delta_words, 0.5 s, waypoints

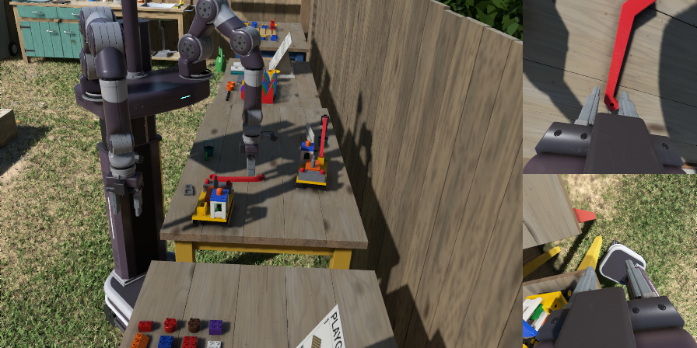R -374 756 1192, 0 100 0, -100 0 8, 56. L -9 827 1626, 0 100 0, -9 0 100, 37. Base. Camera 1677, 2 46 89, 100 -4 0

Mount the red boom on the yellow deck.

R right 0 close 1 L left 1 down 37 away 1 tipaway 0 B500500500
